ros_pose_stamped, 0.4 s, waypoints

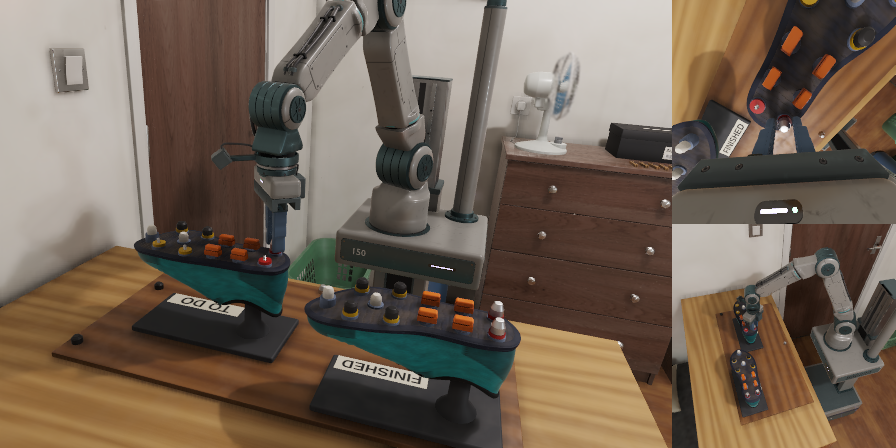R 519 -129 1012, 0 0 -100, -75 -66 0, 25. Base. Camera 1203 183 1334, -89 -27 -36, -31 95 6
pose: {position: {x: 0.5186, y: -0.1292, z: 1.0116}, orientation: {x: 0.910, y: -0.414, z: -0.002, w: 0.001}}
gripper: {position: 0.0248}
base: {forward: 0.0000, left: 0.0000, turn_left: 0.000}

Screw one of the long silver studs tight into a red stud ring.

pose: {position: {x: 0.5186, y: -0.1293, z: 1.0115}, orientation: {x: 0.998, y: 0.064, z: -0.003, w: -0.001}}
base: {forward: -0.0001, left: 0.0000, turn_left: 0.000}
